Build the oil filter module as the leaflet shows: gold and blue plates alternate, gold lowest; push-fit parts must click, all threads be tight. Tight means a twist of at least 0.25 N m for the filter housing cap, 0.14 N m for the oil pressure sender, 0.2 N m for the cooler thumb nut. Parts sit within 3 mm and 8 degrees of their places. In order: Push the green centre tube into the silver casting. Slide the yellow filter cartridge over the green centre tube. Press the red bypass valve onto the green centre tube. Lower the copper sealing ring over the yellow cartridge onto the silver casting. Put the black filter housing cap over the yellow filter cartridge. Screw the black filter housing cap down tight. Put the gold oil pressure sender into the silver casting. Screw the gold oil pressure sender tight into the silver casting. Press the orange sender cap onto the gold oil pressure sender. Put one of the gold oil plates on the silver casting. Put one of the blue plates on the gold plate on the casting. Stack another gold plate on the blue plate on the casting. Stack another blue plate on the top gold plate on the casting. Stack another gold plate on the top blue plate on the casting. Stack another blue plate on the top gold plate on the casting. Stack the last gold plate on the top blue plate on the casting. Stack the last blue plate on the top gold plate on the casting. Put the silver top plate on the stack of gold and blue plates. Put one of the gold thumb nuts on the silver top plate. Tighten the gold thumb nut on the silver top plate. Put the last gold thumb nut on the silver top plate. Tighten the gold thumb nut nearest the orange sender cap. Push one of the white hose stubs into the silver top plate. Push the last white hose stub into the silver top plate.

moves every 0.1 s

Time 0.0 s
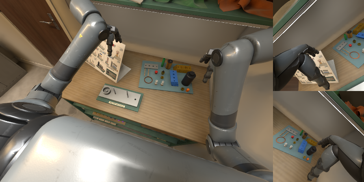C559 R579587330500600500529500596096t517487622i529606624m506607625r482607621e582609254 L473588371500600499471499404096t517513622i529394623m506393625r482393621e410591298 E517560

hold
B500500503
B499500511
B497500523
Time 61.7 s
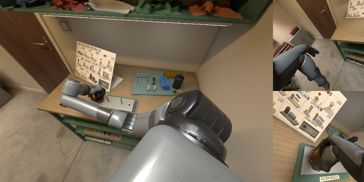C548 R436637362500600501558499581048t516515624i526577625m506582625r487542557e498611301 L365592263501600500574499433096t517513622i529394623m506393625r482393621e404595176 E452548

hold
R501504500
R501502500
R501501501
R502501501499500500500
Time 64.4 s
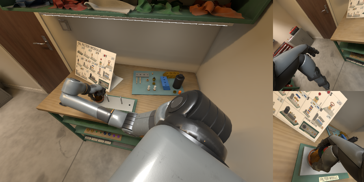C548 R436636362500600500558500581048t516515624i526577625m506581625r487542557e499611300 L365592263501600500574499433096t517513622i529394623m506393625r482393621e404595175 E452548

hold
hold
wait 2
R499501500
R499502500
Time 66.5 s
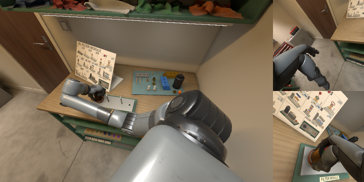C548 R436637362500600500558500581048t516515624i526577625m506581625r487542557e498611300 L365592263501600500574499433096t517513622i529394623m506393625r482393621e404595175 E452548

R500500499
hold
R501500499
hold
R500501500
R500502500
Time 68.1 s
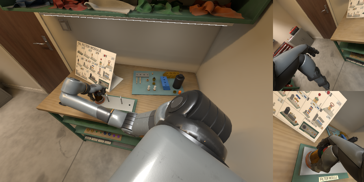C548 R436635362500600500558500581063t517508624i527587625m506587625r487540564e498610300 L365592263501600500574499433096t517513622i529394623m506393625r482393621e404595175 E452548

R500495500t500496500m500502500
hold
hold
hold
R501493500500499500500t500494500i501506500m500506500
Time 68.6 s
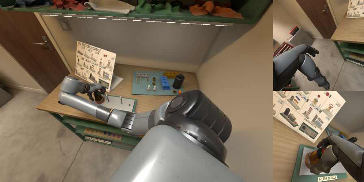C548 R436634362500600500558500581069t516504624i527589625m506589625r487540566e498610300 L365592263501600500574499433096t517513622i529394623m506393625r482393621e404595175 E452548

R502485501500498500500t500489500i501511500m500511500
R508474502500496500500e500500501
R516467504500495500500e498502493
R529468507500494500500e504506491
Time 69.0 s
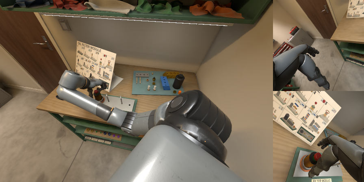C548 R440624363500600500554500584091t516493624i528600625m506600625r487540566e498610300 L365592263501600500574499433096t517513622i529394623m506393625r482393621e404595175 E452548

R541475511500493500500e515510494
R549484513500493499500e525513498
R552492514500493499500e531514501
R552497514500493499500
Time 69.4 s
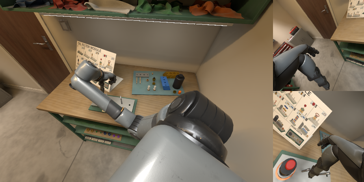C548 R456616367500600500546500589091t516493624i528600625m506600625r487540566e507616299 L365592263501600500574499433096t517513622i529394623m506393625r482393621e404595175 E452548

R551498513500493500500
R551498513500493500500
R552499513500493499500
R552499514501493499500
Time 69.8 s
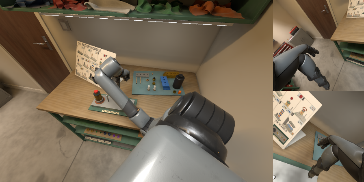C548 R482615374500600499534500594091t516493624i528600625m506600625r487540566e522620298 L365592263501600500574499433096t517513622i529394623m506393625r482393621e404595175 E452548

R552499514501493500500e537504500
R552498514500493500500e540502502
R552498514500493500500e537500499
R552498513500493500500
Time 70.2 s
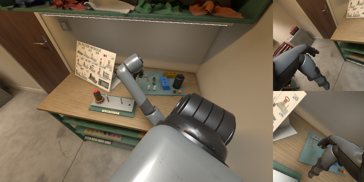C548 R504614380500600500523500597091t516493624i528600625m506600625r487540566e538621297 L365592263501600500574499433096t517513622i529394623m506393625r482393621e404595175 E452548

R552499513500493500500
R552499513500493500500e529497496
R552498514501493499500e533495498
R552498514501493499500e530494498
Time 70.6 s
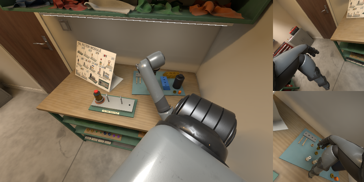C548 R527614386500600500512500599091t516493624i528600625m506600625r487540566e551620296 L365592263501600500574499433096t517513622i529394623m506393625r482393621e404595175 E452548

R552499514500494500500e525494499
R551499513500494500500
R551498513501493500500
R552498513501493500500
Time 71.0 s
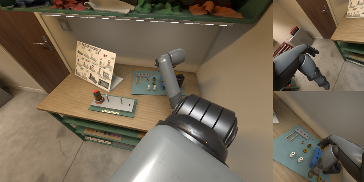C548 R546613391500600499504501600091t516493624i528600625m506600625r487540566e561617296 L365592263501600500574499433096t517513622i529394623m506393625r482393621e404595175 E452548

R552499514500493500500
R552499514500493499500
R551500513501493499500
R547502512501494500500
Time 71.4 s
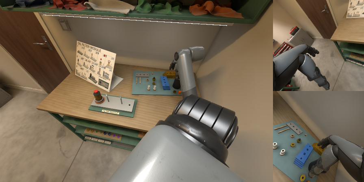C548 R572613397500600500491500600091t516493624i528600625m506600625r487540566e569611299 L365592263501600500574499433096t517513622i529394623m506393625r482393621e404595175 E452548

R542503511500495500500
R530505508500496500500
R519508505501497500500
R510507502501498499500
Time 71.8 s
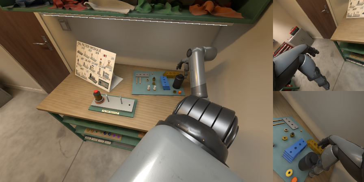C548 R586615401500600500484500599091t516493624i528600625m506600625r487540566e574608301 L365592263501600500574499433096t517513622i529394623m506393625r482393621e404595175 E452548

hold
R500500500
hold
hold
hold
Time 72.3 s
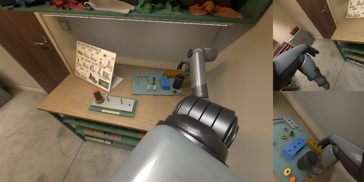C548 R587616401501600500484500599091t516493624i528600625m506600625r487540566e575608301 L365592263501600500574499433096t517513622i529394623m506393625r482393621e404595175 E452548

hold
R499500499
hold
hold
hold
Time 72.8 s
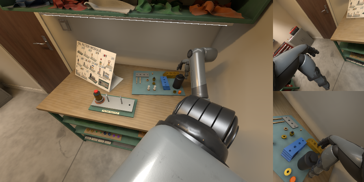C548 R586616401501600500484500599091t516493624i528600625m506600625r487540566e574608300 L365592263501600500574499433096t517513622i529394623m506393625r482393621e404595175 E452548

R499508500t500505500i500496500m500495500
R498516500
R497521499i500497500m500495500
R497523499t500503500i500497500m500495500
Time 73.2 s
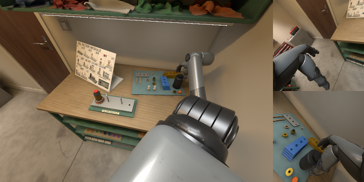C548 R586622401500600500484500599082t517498624i528596625m506595625r487540566e573609299 L365592263501600500574499433096t517513622i529394623m506393625r482393621e404595175 E452548

R499524499t500504500i500496500m500495500
R500523500t500504500m500495500
R500517500t500504500i500497500m500495500
R500511500t500504500i500497500m500495500
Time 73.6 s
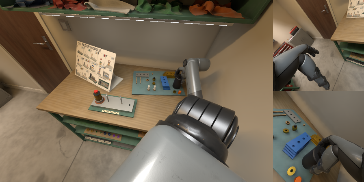C548 R585632401500600500484500599071t517503624i528592625m506588625r487540566e571611296 L365592263501600500574499433096t517513622i529394623m506393625r482393621e404595175 E452548

R500505500t500504500i500497500m500495500
Rt500504500i500497500m500495500
Rt500504500i500497500m500500499
Ri500497500m500501500
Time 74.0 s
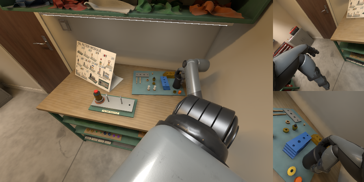C548 R585632401501600500484500599064t517507624i527588625m506586624r487540566e571612296 L365592263501600500574499433096t517513622i529394623m506393625r482393621e404595175 E452548

Rt500499500i500497500
Ri500496500
hold
Rt500506500i500499500m500497500
Rt501519499i500493500m500491499r500500498
